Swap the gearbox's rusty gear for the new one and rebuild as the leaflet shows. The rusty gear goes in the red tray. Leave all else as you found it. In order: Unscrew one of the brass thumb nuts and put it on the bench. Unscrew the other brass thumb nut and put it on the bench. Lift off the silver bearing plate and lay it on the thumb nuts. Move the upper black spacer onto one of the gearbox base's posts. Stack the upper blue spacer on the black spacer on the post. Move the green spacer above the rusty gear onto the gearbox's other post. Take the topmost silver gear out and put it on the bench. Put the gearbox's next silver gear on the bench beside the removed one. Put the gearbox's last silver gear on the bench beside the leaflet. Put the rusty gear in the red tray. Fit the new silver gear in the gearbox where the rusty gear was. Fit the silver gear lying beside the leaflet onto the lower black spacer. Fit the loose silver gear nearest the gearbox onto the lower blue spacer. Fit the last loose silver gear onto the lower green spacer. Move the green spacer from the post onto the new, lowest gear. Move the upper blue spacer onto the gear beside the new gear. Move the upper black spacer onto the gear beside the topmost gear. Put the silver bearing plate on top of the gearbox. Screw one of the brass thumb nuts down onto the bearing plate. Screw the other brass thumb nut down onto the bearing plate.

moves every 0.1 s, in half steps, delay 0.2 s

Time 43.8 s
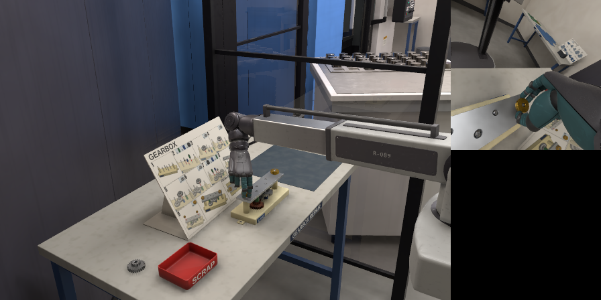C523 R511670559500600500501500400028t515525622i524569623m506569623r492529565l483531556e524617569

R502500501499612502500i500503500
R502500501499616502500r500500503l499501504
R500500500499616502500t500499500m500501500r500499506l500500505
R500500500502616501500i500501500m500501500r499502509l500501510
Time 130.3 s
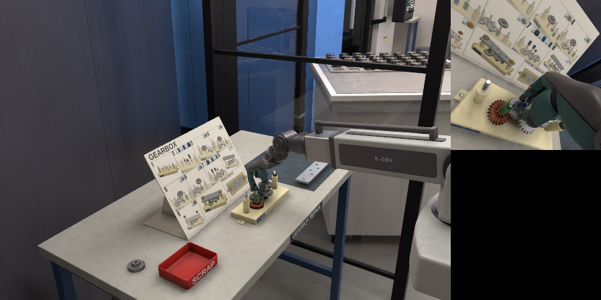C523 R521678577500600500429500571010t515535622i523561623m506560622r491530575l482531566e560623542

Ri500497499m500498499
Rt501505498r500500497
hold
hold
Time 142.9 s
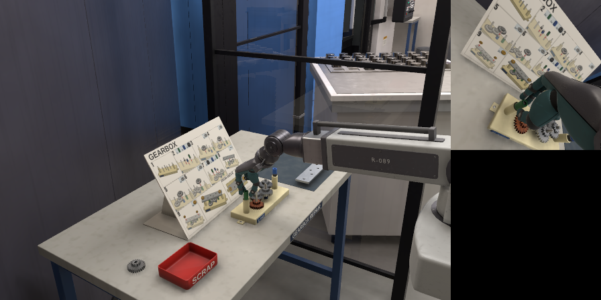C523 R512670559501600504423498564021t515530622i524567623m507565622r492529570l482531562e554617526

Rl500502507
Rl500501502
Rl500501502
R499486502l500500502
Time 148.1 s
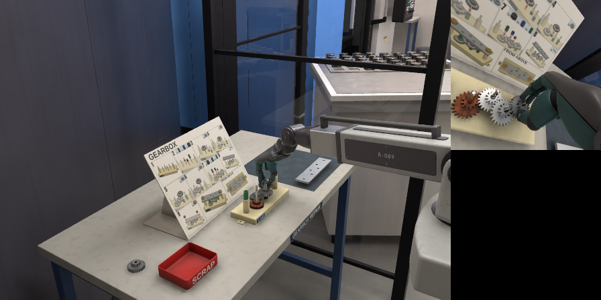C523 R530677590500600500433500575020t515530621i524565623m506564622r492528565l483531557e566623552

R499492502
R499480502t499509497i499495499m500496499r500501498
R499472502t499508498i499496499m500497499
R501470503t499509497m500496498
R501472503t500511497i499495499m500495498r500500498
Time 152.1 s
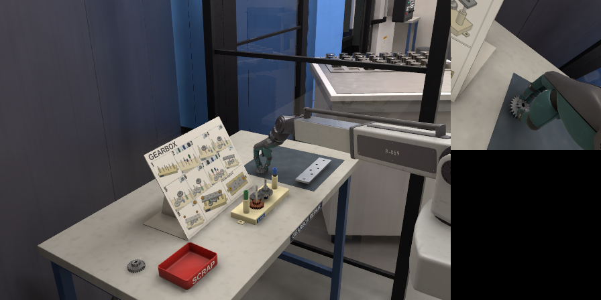C523 R532687643500600500433500575019t514530622i524564623m506564622r492529564l483531556e564632603

hold
R498504499t503513496
hold
hold
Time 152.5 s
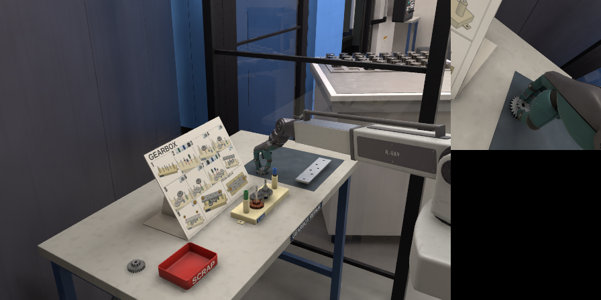C523 R532690643500600500433500575019t514530622i524564623m506564622r492529564l483531556e564635603

R499500502t501510497i499495499m500495498r500500499
Rt500503499i499498500m500498500
R500498500t499500500i500501500m500501500r499500500l500500499
R500498500t500499500r499500500l500500499
Ri500501500m500501500r500500499l500500501
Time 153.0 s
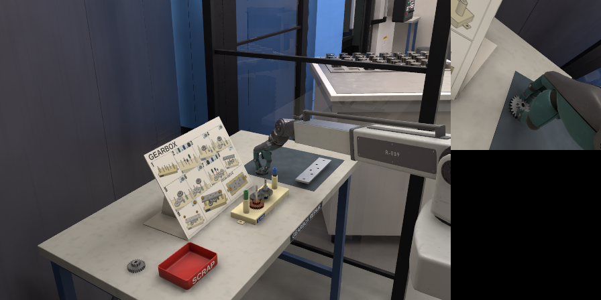C523 R532690643500600500433500575020t515530622i524564623m507564622r492529564l483531556e563635603

Rt500499500m500501500r501500500l500500501
Rt500498500i500503500m500503500
Ri500503499
Rm500501500
Rr499501506l500500505
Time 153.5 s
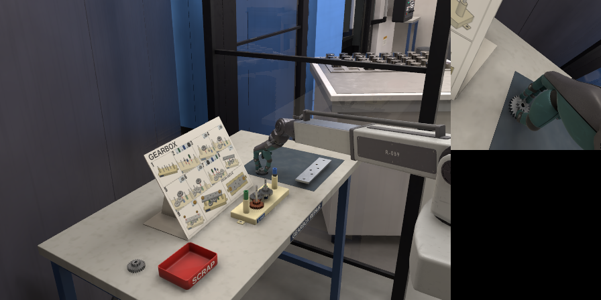C523 R532690643500600500433500575025t515527622i524567624m506568623r493529564l483531556e563635603

Rm500501500r499501507l500500509
Ri499500500m500501500r499500505l500499508
R500496500r500500506l500501505
R500476500r500500505l500502504
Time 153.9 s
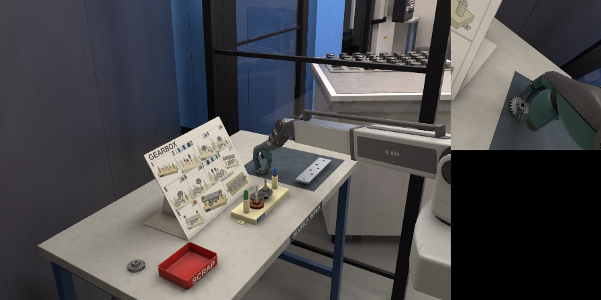C523 R532690643500600500433500575027t515526622i524569623m507569623r492530570l482531562e563635603

R500454500r500501503l500502504
R498432499r499502503l500501505
R499416497
R498410487
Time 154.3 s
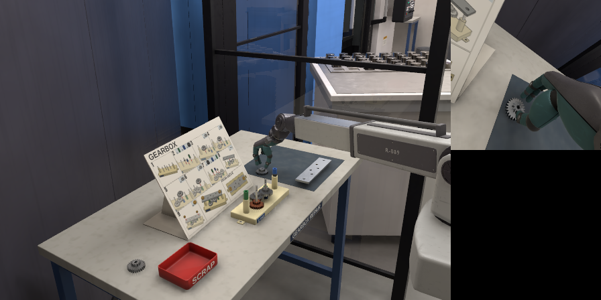C523 R532683643500600500433500575028t515526622i524569623m507569623r492530576l482532567e564630603

R498412473
R496426449
R496442425
R496466406
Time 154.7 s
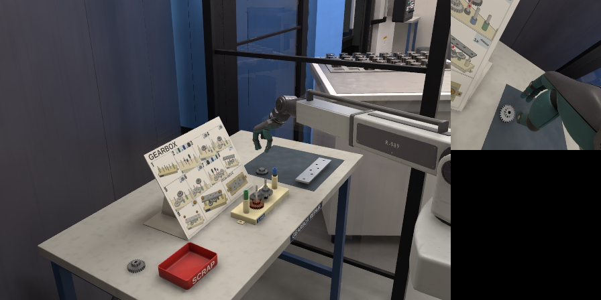C523 R531664639500600500434500575028t515526622i524569623m507569623r491531578l482532570e564615600

R494484396
R495496392
R496500390
R496502390
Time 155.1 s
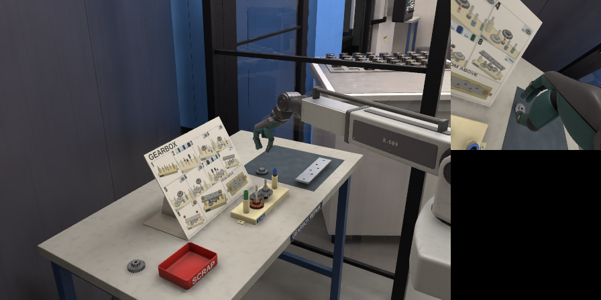C523 R531658619500600501434499575028t515526622i524569623m507569623r491531578l482532570e564607582

R495502392
R493506391
R494512396
R496538425
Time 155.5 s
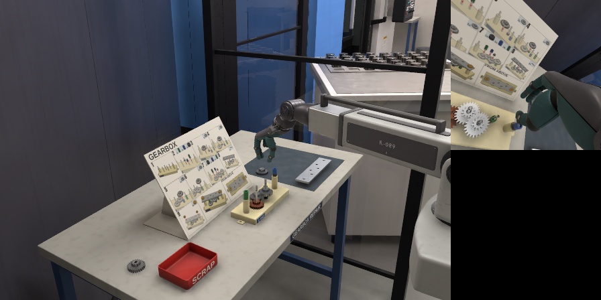C523 R530658595500600501434499575028t515526622i524569623m507569623r491531578l482532570e565607559

R497566454
R498570480
R500554496
R499528502
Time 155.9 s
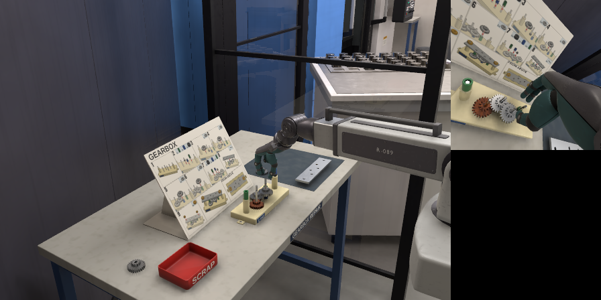C523 R529667581500600501433499575028t515526622i524569623m507569623r491531578l482532570e566613544

R499510502
hold
hold
hold
hold
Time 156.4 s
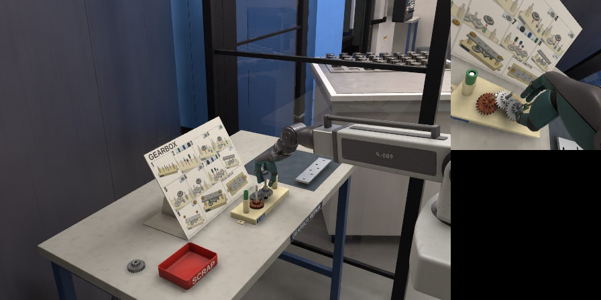C523 R529673581500600500433500575028t515526622i524569623m507569623r491531578l482532570e566619543

hold
R500500504
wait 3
R499516502500502500500
R499530502
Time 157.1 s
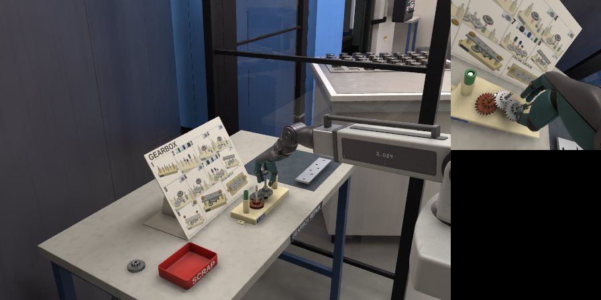C523 R529673581500600500433500575028t515526622i524569623m507569623r491531578l482532570e566619544

R500534500
R500528500
R499516502
R499506502
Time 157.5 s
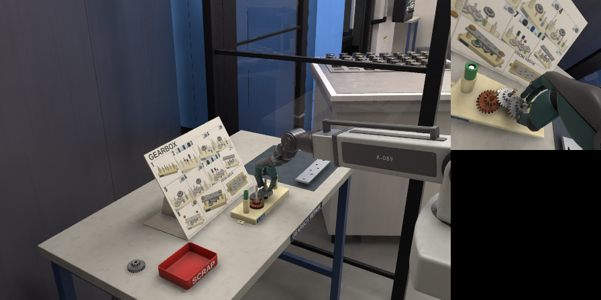C523 R529678581500600500434500575028t515526622i524569623m507569623r491531578l482532570e566623544

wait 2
Rt500504500i500499500m500497500
Rt500505500i500497500m500496500
Rt500505500m500496500
Rt500501499i500497500m500497500
R499504502t500502499i500501500m500499500
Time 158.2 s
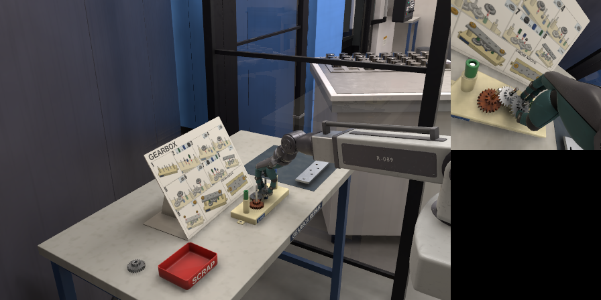C523 R529679581500600500434500575025t515528622i524568623m506567623r491531578l482532570e566624544

Rt501508498i500499500m500497499r500499498l501500500
Rt501513496i499497499m500495498r500499496l501499496
Rt501515496i499495499m499493498l502499496
Rr500499496l502499496
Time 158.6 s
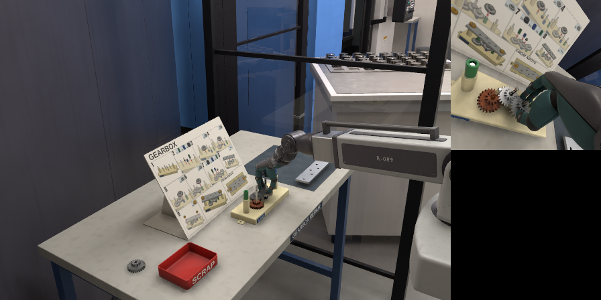C523 R529679581500600500434500575023t515528622i524566623m507566623r491531578l482532570e566624544

Ri500495499r500499496l502500496
Rm500494497r500499496l501499496
Rr500499496l501499496
Rr500499496l500499496
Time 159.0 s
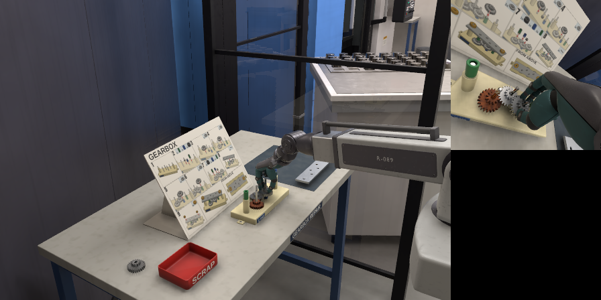C523 R529679581500600500434500575020t515531622i523565623m506565623r491530574l483531565e566624544

R498502503500502500500m500494498r500499496
Rr500499496l500500498
Rr500500496l501501498
Ri499496499r500500496
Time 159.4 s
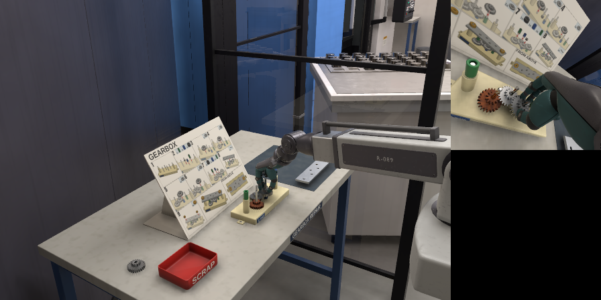C523 R529679581500600500434500576019t515530622i524565622m506564622r492529569l483530559e566624544

hold
Rr500500497
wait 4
R499498502
R499488502
R499478502
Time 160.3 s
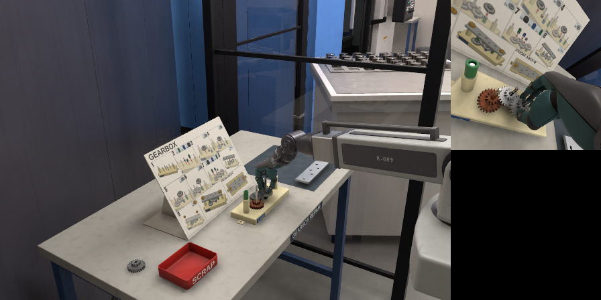C523 R529679581500600500435500576019t515530622i524565622m506564622r492529565l484531557e566624544

R499472502
R498470503
R498472503
R499474502
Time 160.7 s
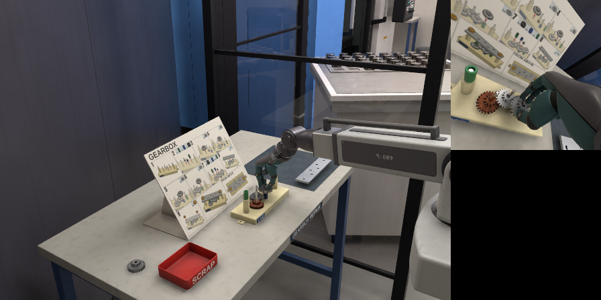C523 R529675581500600500435500576019t515531622i524565622m506565622r492528565l484531557e566621543

R499474502
R499480502
R499490502
Rt500512496i499495499r500500497
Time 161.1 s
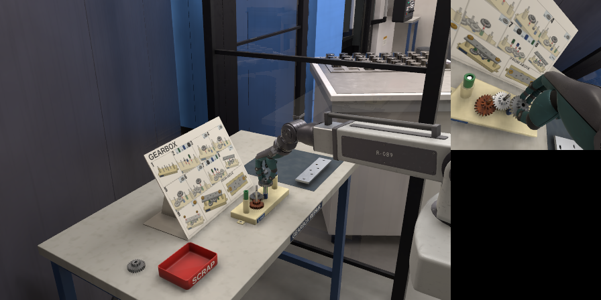C523 R529669581500600500435500576019t515531622i524565622m506565623r492528565l484531557e566617543

hold
hold
R498492520
R497486540
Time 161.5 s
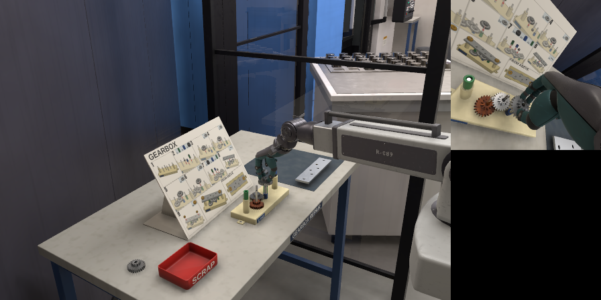C523 R529669581500600500435500576019t515531622i524565622m506565623r492528565l484531556e566616543

R496488565
R493494582
R491500593
R493500594
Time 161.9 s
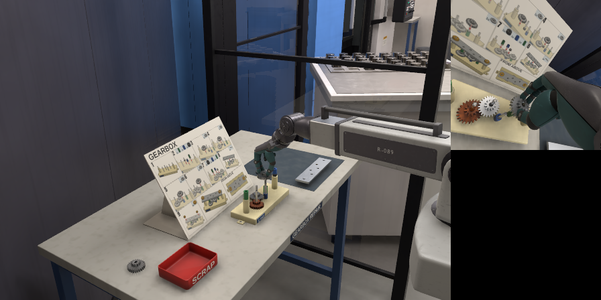C523 R529667591500600500435500576019t515531622i524565622m506565623r492528565l484531556e565614550

R493500594
R492504591
R494522585
R495542571
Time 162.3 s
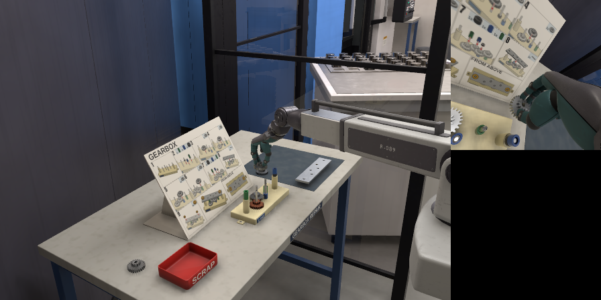C523 R527667611500600499435500576019t515531622i524565622m506565623r492528565l484531556e562614569

R497566545
R498580520
R500572504
R500554500
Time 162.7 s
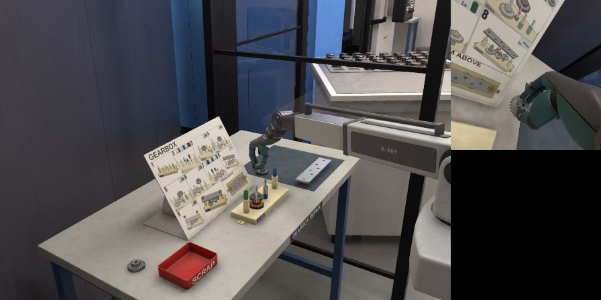C523 R526678623500600500435500576019t515531622i524565622m506565623r492528565l484531556e560622583

R501528498
R498510499
R498500499
hold
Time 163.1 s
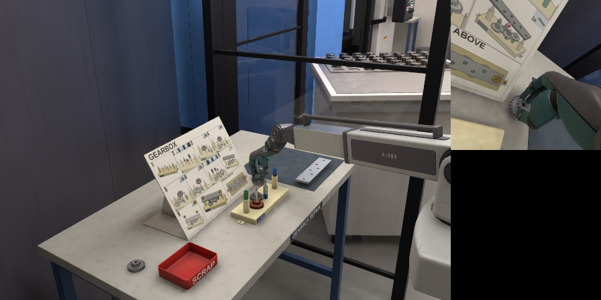C523 R526688624500600500435500576019t515531622i524565622m506565623r492528565l484531556e560632584

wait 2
R500508500
R500516500
R499514502
hold
